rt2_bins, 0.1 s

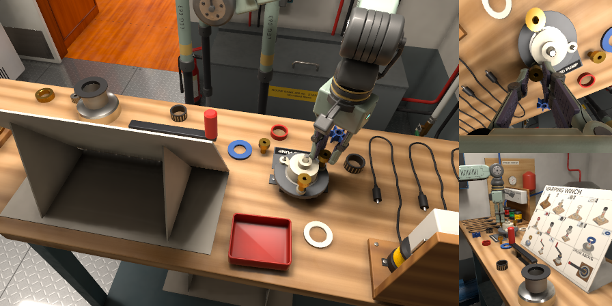R 631 304 93, 1 0 -100, -51 -86 0, 23. Base. Camera 1083 185 587, -63 -10 -77, -18 98 2

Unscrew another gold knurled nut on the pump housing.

0 128 128 128 128 128 128 175 128 128 128
